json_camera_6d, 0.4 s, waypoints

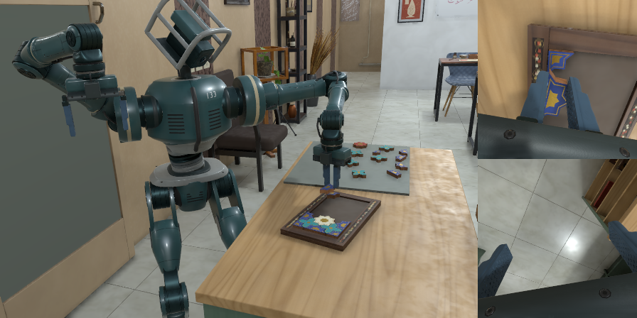R -335 -75 983, 5 94 32, 95 -15 28, 110. L 299 77 1320, 7 95 32, 74 17 -66, 21. Base. Camera 1384, -5 -94 -32
{"right": {"position": [-0.335, -0.075, 0.983], "rotation": [-0.309, -0.293, 0.905, 0.950, -0.146, 0.277], "gripper": 0.110}, "left": {"position": [0.299, 0.077, 1.320], "rotation": [0.673, -0.280, 0.684, 0.736, 0.168, -0.656], "gripper": 0.021}, "base": [0.000, 0.000, 0.000]}

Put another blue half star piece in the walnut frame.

{"right": {"position": [-0.335, -0.075, 0.983], "rotation": [-0.309, -0.293, 0.905, 0.950, -0.147, 0.277], "gripper": 0.110}, "left": {"position": [0.287, 0.095, 1.309], "rotation": [0.579, -0.284, 0.764, 0.813, 0.137, -0.565], "gripper": 0.000}, "base": [0.000, 0.000, 0.000]}
